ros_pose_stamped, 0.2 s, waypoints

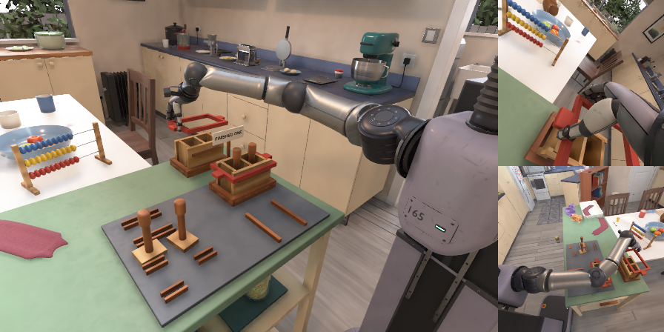R 375 -707 170, 15 2 -99, 12 -99 0, 68, tips 14 -2 105, 18 77 105, 3 80 105, -10 83 102. Base. Camera 601 182 514, -44 -76 -48, -88 48 5
pose: {position: {x: 0.3746, y: -0.7074, z: 0.1697}, orientation: {x: -0.995, y: -0.058, z: -0.077, w: 0.005}}
gripper: {position: 0.0678}
thumb: {thumb_x: 0.0139, thumb_y: -0.0019, thumb_z: 0.1049}
index: {index_x: 0.0178, index_y: 0.0768, index_z: 0.1055}
middle: {middle_x: 0.0027, middle_y: 0.0803, middle_z: 0.1053}
ring: {ring_x: -0.0100, ring_y: 0.0833, ring_z: 0.1019}
base: {forward: 0.0000, left: 0.0000, turn_left: 0.000}

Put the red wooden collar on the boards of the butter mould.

pose: {position: {x: 0.3765, y: -0.7107, z: 0.1381}, orientation: {x: -0.997, y: -0.019, z: -0.074, w: 0.002}}
gripper: {position: 0.0537}
thumb: {thumb_x: 0.0119, thumb_y: 0.0311, thumb_z: 0.1029}
index: {index_x: 0.0181, index_y: 0.0561, index_z: 0.1045}
middle: {middle_x: 0.0032, middle_y: 0.0703, middle_z: 0.1048}
ring: {ring_x: -0.0100, ring_y: 0.0773, ring_z: 0.1029}
